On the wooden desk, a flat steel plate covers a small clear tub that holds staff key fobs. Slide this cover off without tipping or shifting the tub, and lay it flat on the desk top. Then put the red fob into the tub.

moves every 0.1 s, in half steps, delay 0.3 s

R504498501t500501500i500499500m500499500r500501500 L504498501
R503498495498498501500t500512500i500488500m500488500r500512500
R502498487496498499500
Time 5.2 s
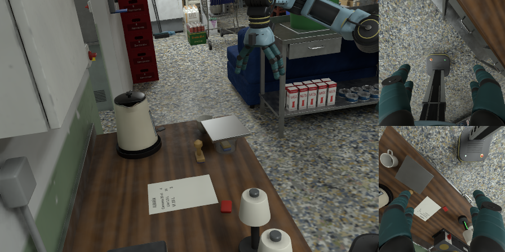C526 R544587504500600500580500440112t519434631i519566631m481566631r481434631e588547565 L617591428500600500420500560112t519566631i519434631m481434631r481566631e690537404

R501498483t500511500i500489500m500489500r500511500
R502498487496498499500t500511499i500490499m500490499r500510499
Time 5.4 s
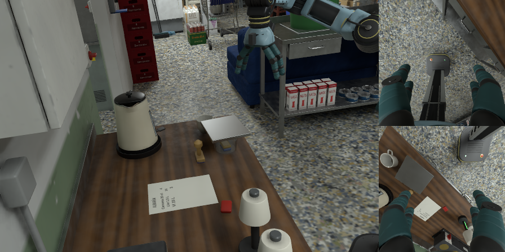C526 R544587504500600500580500440112t519435631i519565631m481565631r481435631e588547565 L617591428500600500420500560112t519566631i519434631m481434631r481566631e690537404

R502498493498498501500t500511500i500490500m500490500r500510500
R504498499t500511500i500489500m500489500r500511500
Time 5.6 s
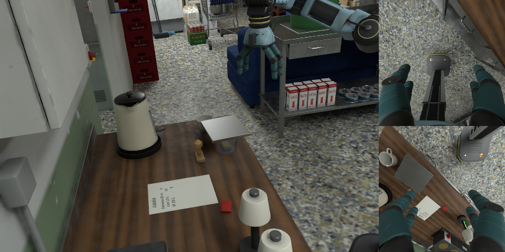C526 R544587503501600499580499440092t519446631i519554632m481554632r481446632e587548565 L617591428500600500420500560112t519566631i519434631m481434631r481566631e690537404

Rt500512500i500489500m500489500r500511500
Rt500512500i500489500m500489500r500511500
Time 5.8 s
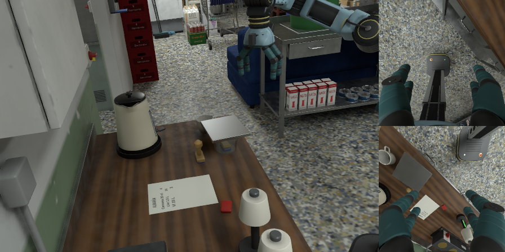C526 R543587502501600498580498441083t519451631i519550631m481550631r481450631e587548564 L617591428500600500420500560112t519566631i519434631m481434631r481566631e690537404

Rt500512500i500489500m500489500r500511500
Rt500512500i500488500m500488500r500512500
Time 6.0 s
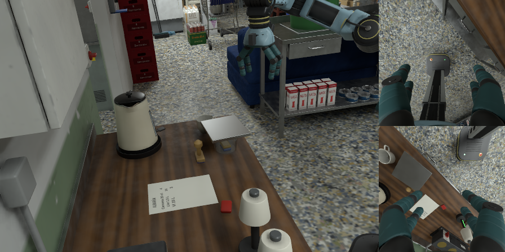C526 R543587502501600498581498441070t519458631i519544631m481544631r481456631e587548564 L617591428500600500420500560112t519566631i519434631m481434631r481566631e690537404

R506498500t500505500i500488500m500488500r500512500
Rt500506500i500495500m500495500r500505500
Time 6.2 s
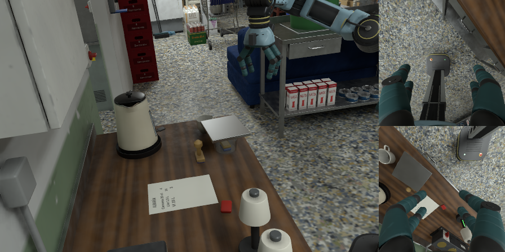C526 R544587502500600498581498441052t519468631i519536631m481536631r481464631e587548564 L617591428500600500420500560112t519566631i519434631m481434631r481566631e690537404

Ri500494500m500494500r500506500
Rt500504499i500494499m500494499r500506499
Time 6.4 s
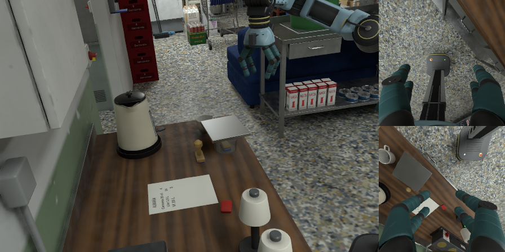C526 R544587502500600498581498441042t519473631i519531632m481531632r481469632e587548564 L617591428500600500420500560112t519566631i519434631m481434631r481566631e690537404

Rt500509497i500485496m500485496r500515496
Rt500499500i500498500m500498500r500502500
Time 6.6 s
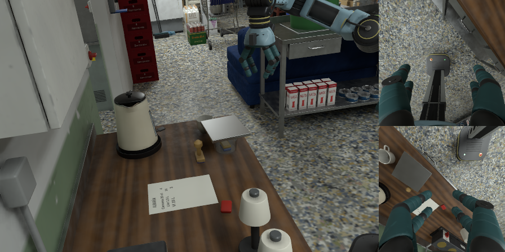C526 R544587502500600498581498441035t519476631i519527632m481527632r481473632e587548565 L617591428500600500420500560112t519566631i519434631m481434631r481566631e690537404

Rt500498501
R504498501
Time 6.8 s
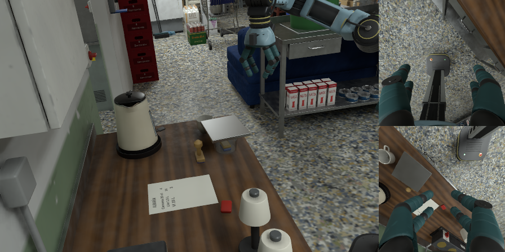C526 R544587502500600498581498441026t519479630i519521631m481521631r481479631e587548565 L617591428500600500420500560112t519566631i519434631m481434631r481566631e690537404

R505498494498498501500
R504498480494496500500
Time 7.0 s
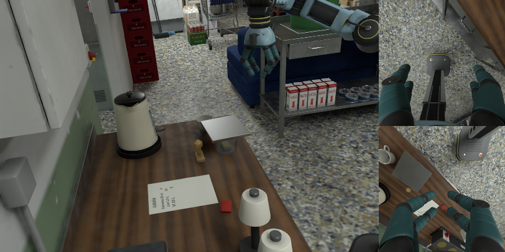C526 R544587502500600498581498441026t519478631i519520631m481520631r481480631e587548565 L617591428500600500420500560112t519566631i519434631m481434631r481566631e690537404

R502500458487492498500i500501500m500501500r500499500
R501500435478490496500e461544476
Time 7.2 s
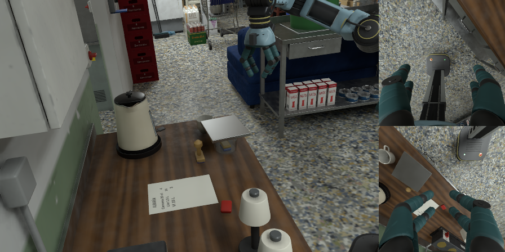C526 R544587502500600498581498441029t519477631i519522631m481522631r481478631e587548565 L617591428500600500420500560112t519566631i519434631m481434631r481566631e690537404

R499502416468488491500e451566469 L502500499
R498502406459490488500e447584464
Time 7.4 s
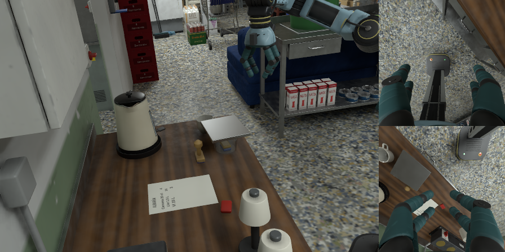C526 R544587500501600496581497442029t519477631i519522631m481522631r481478631e586548564 L617591428500600500420500560112t519566631i519434631m481434631r481566631e690537404

R494504408449494482500e451606463
R487506423440502475500e463626469 Le496502501
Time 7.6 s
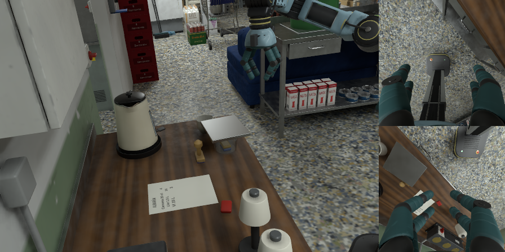C526 R544587492503599488584491446029t519477631i519523631m481523631r481477631e582553561 L617591428500600500420500560112t519566631i519434631m481434631r481566631e690537404

R474512449434514468500e481646479
R456524486429528461500e503660489
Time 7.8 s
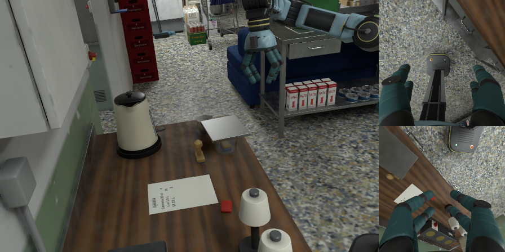C526 R543588484508597476584481450030t519477631i519523631m481523631r481477631e578560559 L616591428500600500420500560112t519566631i519434631m481434631r481566631e690537404

R437542534430544457500e530666501
R425564588433558452500e558660518
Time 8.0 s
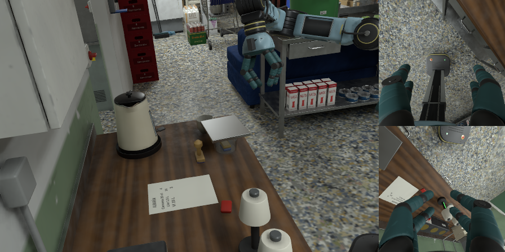C526 R542588478515590459581465454030t519477631i519523631m481523631r481477631e575571556 L617591428500600500420500560112t519566631i519434631m481434631r481566631e690537404

R422588641438572450500e587650530
R431612691447582451500e609634542
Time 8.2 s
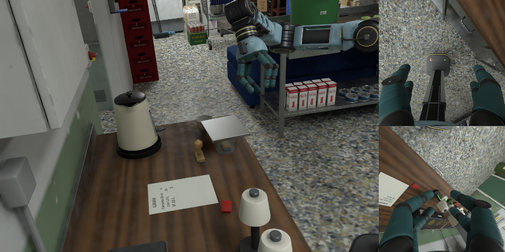C526 R537590478520577440571446455030t519477631i519523631m481523631r481477631e576585556 L617591428500600500420500560112t519566631i519434631m481434631r481566631e690538404

R452626730458588452500e625610547
R481632755470590457500e634586548
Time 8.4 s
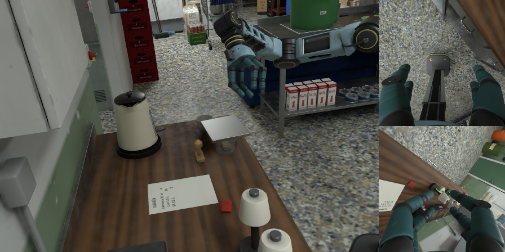C526 R530596487518562423554429455030t519477631i519523631m481523631r481477631e582598558 L616591428500600500420500560112t519566631i519434631m481434631r481566631e690537404

R512624762477588461500e634560547
R538608750486580469500
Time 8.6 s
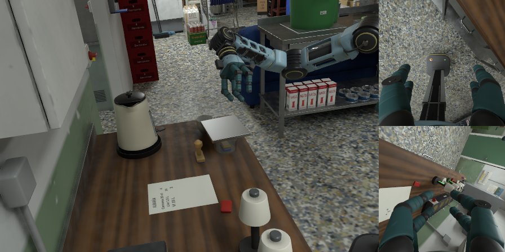C526 R526603499509551415538419455030t519477631i519523631m481523631r481477631e587604559 L616591428500600500420500560112t519566631i519434631m481434631r481566631e690537404

R554586722492570473500
R558564681498556480500
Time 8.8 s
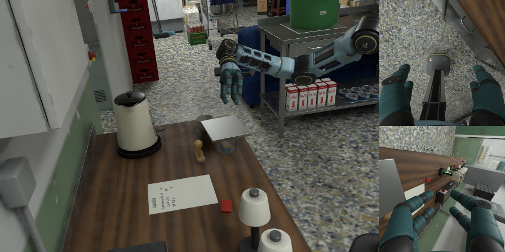C526 R524616525488542410511410457030t519477631i519523631m481523631r481477631e603615565 L617591428500600500420500560112t519566631i519434631m481434631r481566631e690538404

R550542627500540485500
R533522573
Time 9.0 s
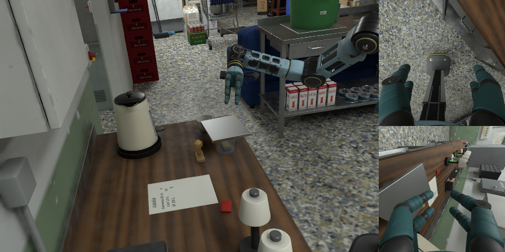C526 R526622541476540412498409459030t519477631i519523631m481523631r481477631e609616567 L617591428500600500420500560112t519566631i519434631m481434631r481566631e690538404

R516508533501510497500
hold
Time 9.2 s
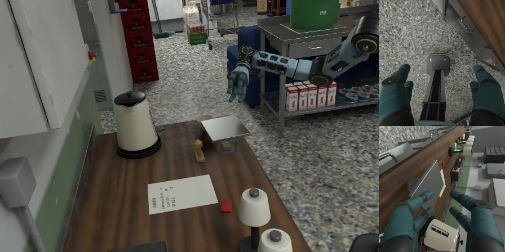C526 R532628558463541417484409462030t519477631i519523631m481523631r481477631e620617570 L617591428500600500420500560112t519566631i519434631m481434631r481566631e689538404

hold
hold
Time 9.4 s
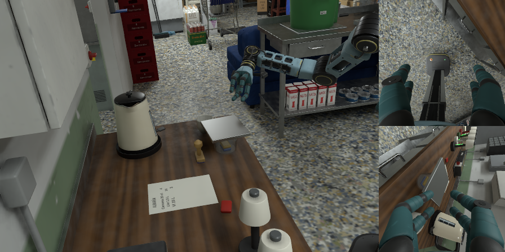C526 R533630562460542418482409463030t519477631i519523631m481523631r481477631e621618570 L617591428500600500420500560112t519566631i519434631m481434631r481566631e689538404

hold
R501510496494500502500
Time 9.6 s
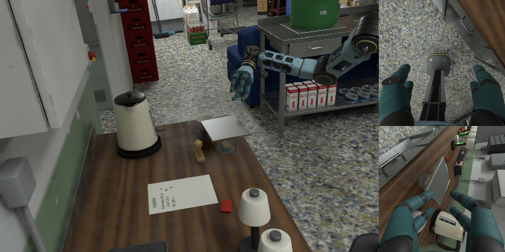C526 R533630562460542419481409462030t519477631i519523631m481523631r481477631e622617571 L616591428500600500420500560112t519566631i519434631m481434631r481566631e689538404

R500524492487500506500
R496546487476500512500
R495562483469500516500
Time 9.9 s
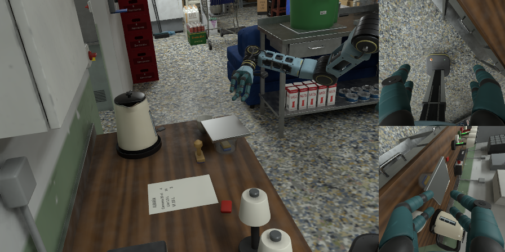C526 R533630562460542419481409462030t519477631i519523631m481523631r481477631e622617571 L617591428500600500420500560112t519566631i519434631m481434631r481566631e689538404

R492572481465500517500
R491576478464500519500t500501499i500498499m500498499r500502499
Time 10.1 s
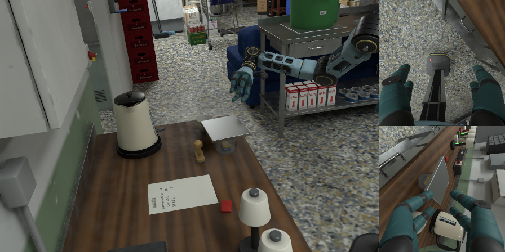C526 R533632561459538417483408466030t519477631i519523631m481523631r481477631e621619569 L617591428500600500420500560112t519566631i519434631m481434631r481566631e689538404

R490566474467500516500t500501500i500499500m500499500r500502500
R487552466473500515500i500499500m500499500r500501500
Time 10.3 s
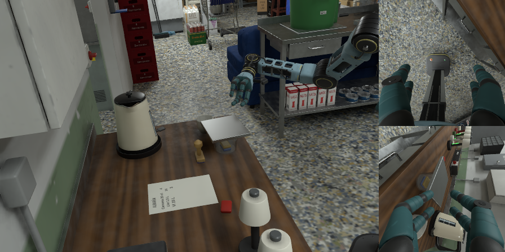C526 R532636560458531415486405472030t519477631i519523631m481523631r481477631e621620567 L617591428500600500420500560112t519566631i519434631m481434631r481566631e689538404

R483530457480500510500e466516464
R478516450486500509500i500499500m500499500r500501500
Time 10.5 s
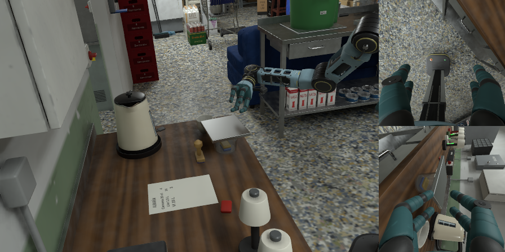C526 R531643558457517411493401485028t519478631i519522631m481522631r481478631e616623563 L617591428500600500420500560112t519566631i519434631m481434631r481566631e689538404

R478506448489500505500t500504499i500493498m500493498r500507498
R478500450490502503500t500501500i500499500m500499500r500501500
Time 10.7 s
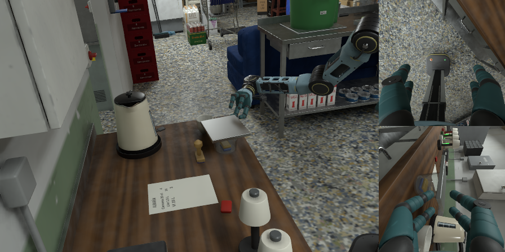C526 R530647555456508410497400493028t519478631i519522631m481522631r481478631e613624560 L617591428500600500420500560112t519566631i519434631m481434631r481566631e689538404

R483498459t500504499i500494499m500494499r500506499
R488498468t500500501i500502501m500502501r500498501
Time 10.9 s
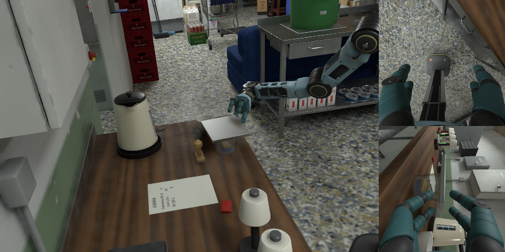C526 R528649551456503410499400497027t519478631i519521631m481521631r481479631e612626557 L617591428500600500420500560112t519566631i519434631m481434631r481566631e690538404

R494498481
hold
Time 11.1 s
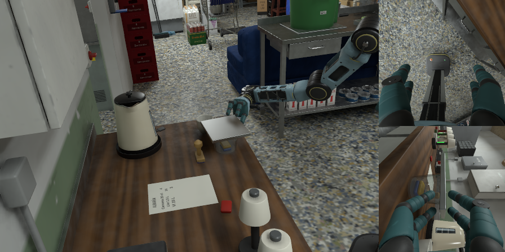C526 R526649548456501410500400499022t519480631i519519630m481519630r481482630e611626556 L617591428500600500420500560112t519566631i519434631m481434631r481566631e690538404

Rt500499500i500501500m500501500
Rt500506499i500495500m500495500r500505500
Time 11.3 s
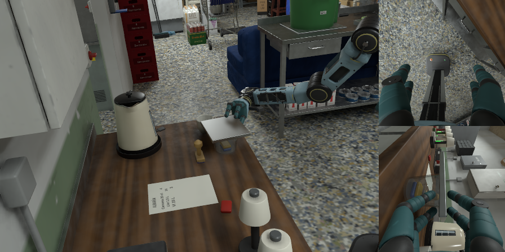C526 R525649545456500410500400500020t519481631i519517630m481517630r481483630e611627555 L617591428500600500420500560112t519566631i519434631m481434631r481566631e690538404

hold
Rt500506500i500495500m500495500r500505500
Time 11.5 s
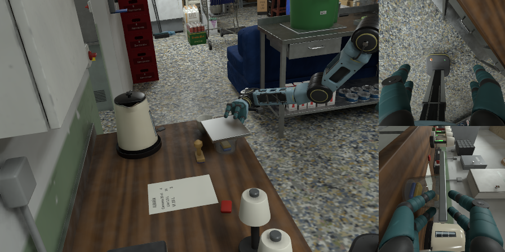C526 R524649544456500410500400500023t519480632i519520631m481520631r481480631e611628554 L617591428500600500420500560112t519566631i519434631m481434631r481566631e689538404

Rt500505500i500495500m500495500r500505500
Rt500504500i500495500m500495500r500505500
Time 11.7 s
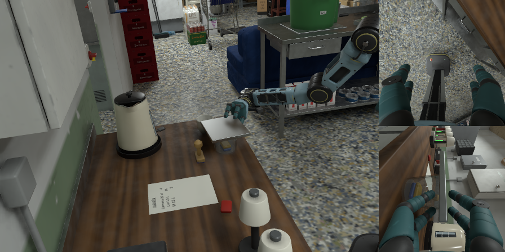C526 R524649544456500410500400500022t519481631i519519631m481519631r481481631e611628554 L617591428500600500420500560112t519566631i519434631m481434631r481566631e689538404

Rt500505500i500499500m500499500r500505500
Rt500501500r500505500
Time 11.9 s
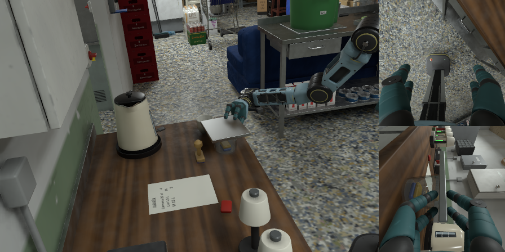C526 R524649544456500410500400500013t519486631i519515631m481515631r481485631e611628554 L617591428500600500420500560112t519566631i519434631m481434631r481566631e689538404

Rt500505498i500491497m500491497r500507497
Rt500513493i500477489m500477489r500519490
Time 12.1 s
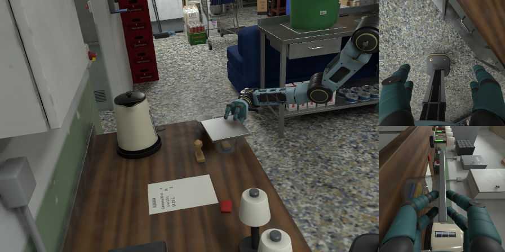C526 R524649544456500410500400500009t519488631i519514632m481514632r481488631e611628554 L617591428500600500420500560112t519566631i519434631m481434631r481566631e689538404

Rt500521488i500466480m500466480r500530481
Rt500522487i500465477m500464477r500532478
R503494501497500503500
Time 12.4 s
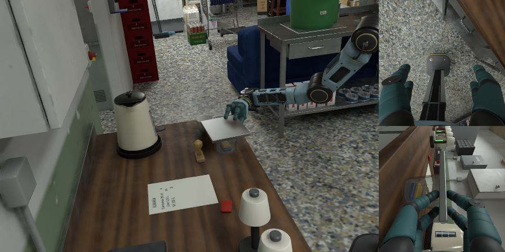C526 R524649544456500410500400500006t519490631i519513631m481513631r481490631e611628554 L617591428500600500420500560112t519566631i519434631m481434631r481566631e689538404

R503490501491500505500m500466478
R503486501486500509500
R504484501484500509500
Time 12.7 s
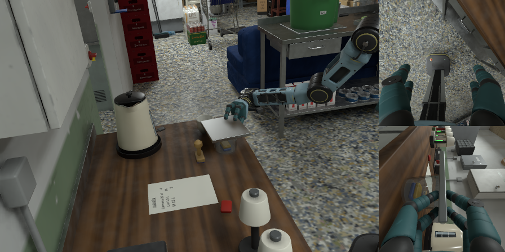C526 R524649544456500410500400500005t519491630i519512631m481512631r481491631e611628554 L617591428500600500420500560112t519566631i519434631m481434631r481566631e689538404

R504484499484498509500
R504484499485500507500
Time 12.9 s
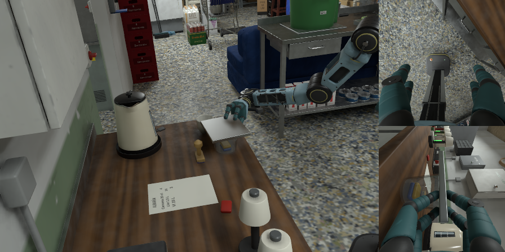C526 R524648544456496411502400504005t519491630i519512631m481512631r481491630e610628554 L616591428500600500420500560112t519566631i519434631m481434631r481566631e689538404

hold
Rt500519490m500465477r500530481
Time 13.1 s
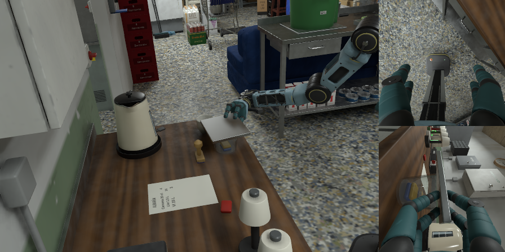C526 R524647544456491411504400508005t519491629i519513631m481513631r481491630e609628553 L616591428500600500420500560112t519566631i519434631m481434631r481566631e690538404

hold
R504494501
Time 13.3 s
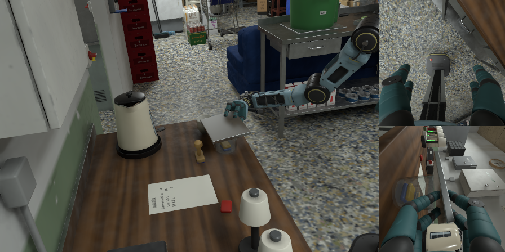C526 R524646544456488411505401511005t519492629i519513631m481513632r481492630e609628553 L616591428500600500420500560112t519566631i519434631m481434631r481566631e690538404

R504494499499500503500
hold
R513496496
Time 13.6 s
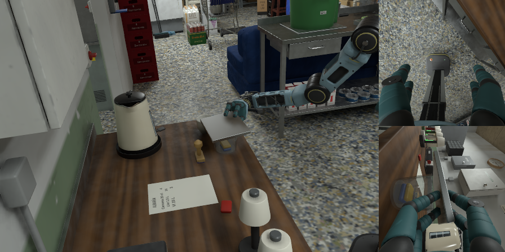C526 R524646544456487411505401512005t519492629i519513631m481513632r481492630e609628553 L617591428500600500420500560112t519566631i519434631m481434631r481566631e690538404

R532494490496502501500
R557492482496506501500i500464476m500464476r500529481
R580490475498508501500e596546460
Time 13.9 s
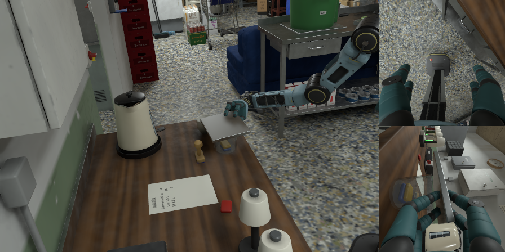C526 R524645544456487411506401512005t519492629i519513631m481513632r481492630e609628553 L616591428500600500420500560112t519566631i519434631m481434631r481566631e690538404

R592488465499510503500
R593488455499512503500
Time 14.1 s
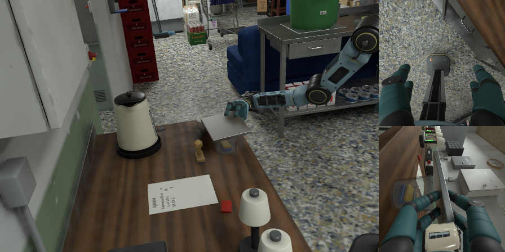C526 R526645543455487411506401512005t519492629i519513631m481513632r481492630e614631551 L616591428500600500420500560112t519566631i519434631m481434631r481566631e690538404

R579488436497512503500
R558488417496510501500
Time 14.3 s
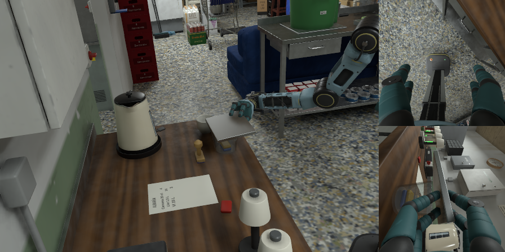C526 R530645542454487412506401512005t519492629i519513631m481513632r481492630e619633550 L616591428501600500420500560112t519566631i519434631m481434631r481566631e690538404

R528490401496508501500e558518423
R500494393496506501500e529514426
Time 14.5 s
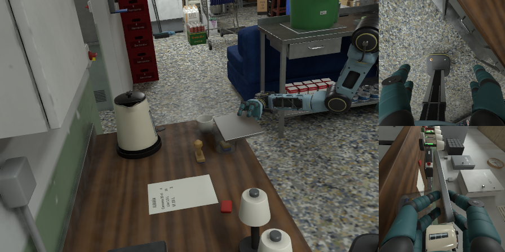C526 R540644537450487415507401511005t519492629i519513631m481513632r481492630e633637542 L617591428500600500420500560112t519566631i519434631m481434631r481566631e689538404

R476496390497506503500e507512429
R463498388499506503500e493508437
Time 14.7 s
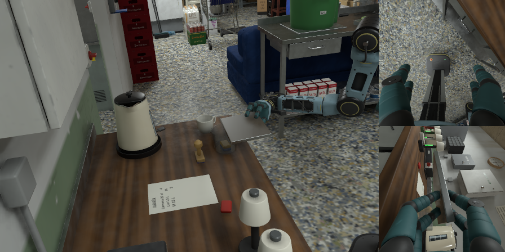C526 R544643530447487416507401511005t519492629i519513631m481513632r481492630e639639536 L617591428501600500420500560112t519566631i519434631m481434631r481566631e689538404

R456500392t500518491m500463475r500529482e486506441
R457506396500506500500e483504445
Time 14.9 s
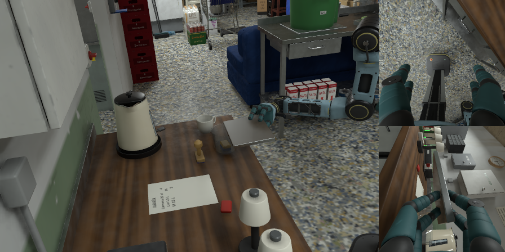C526 R543643522445487417507401511005t519492629i519513631m481513632r481492630e641640530 L617591428500600500420500560112t519566631i519434631m481434631r481566631e689538404

R462522411507504496500e485502459
R474544435519504488500e492500481
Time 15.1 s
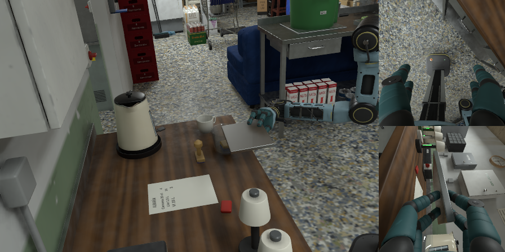C526 R540643512444486418508401511005t519492629i519513631m481513632r481492630e640640525 L616591428500600500420500560112t519566631i519434631m481434631r481566631e689538404

R484556463526502482500i500463475e496500501
R495556483526500482500e499500509
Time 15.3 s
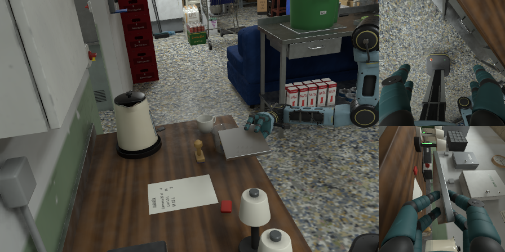C526 R536644504443487419507401511005t519492629i519513631m481513632r481492630e639641521 L616591428500600500420500560112t519566631i519434631m481434631r481566631e689538404

R498546494521500485500
R501534497514500491500
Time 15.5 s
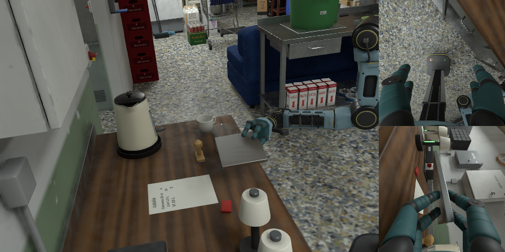C526 R534648499441493419504400505005t519492629i519513631m481513632r481492630e638641521 L616591428500600500420500560112t519566631i519434631m481434631r481566631e689537404

R502524499510500493500
R502516499508500493500
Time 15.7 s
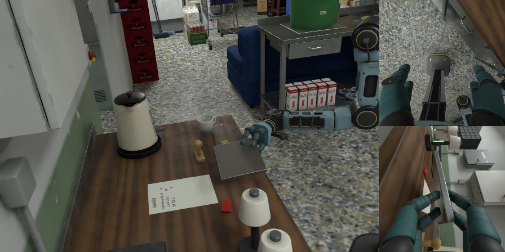C526 R533653497441503419498400498005t519492629i519513631m481513632r481492630e638641522 L617591428500600500420500560112t519566631i519434631m481434631r481566631e689538404

R503512501514500490500t500509496i500480490m500479490r500515493
R503510501522500485500t500501500i500501500m500501500r500501500
